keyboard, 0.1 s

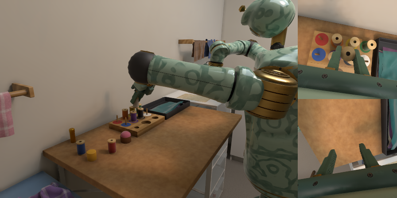R 311 236 988, -11 99 8, -79 -14 60, 55. L -67 255 911, -46 82 35, 62 0 79, 28. Base. Camera 1238, 0 26 96, 100 1 0

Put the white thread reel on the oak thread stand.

L> d11 w11 x28
